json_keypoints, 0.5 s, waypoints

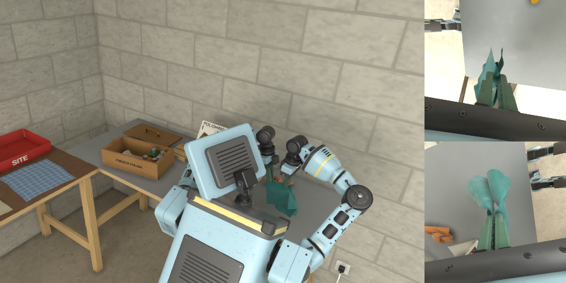R 430 -68 273, 1 6 -100, -100 8 -1, 2. L 437 13 271, -3 -26 -97, 100 -8 0, 10. Base. Camera -804 -409 1137, 75 45 -48, 54 -84 6
{"right": {"points": [428.3, -75.2, 392.9, 441.0, -69.3, 273.2, 418.8, -67.6, 273.1]}, "left": {"points": [439.8, 44.1, 387.3, 451.6, 11.6, 271.4, 421.8, 14.1, 271.5]}, "base": [0.0, 0.0, 0.000]}

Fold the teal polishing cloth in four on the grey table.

{"right": {"points": [428.4, -75.2, 392.8, 441.5, -69.4, 273.1, 418.5, -67.6, 272.9]}, "left": {"points": [439.9, 44.2, 387.2, 450.7, 11.9, 271.3, 422.9, 14.1, 271.4]}, "base": [0.1, 0.0, 0.000]}
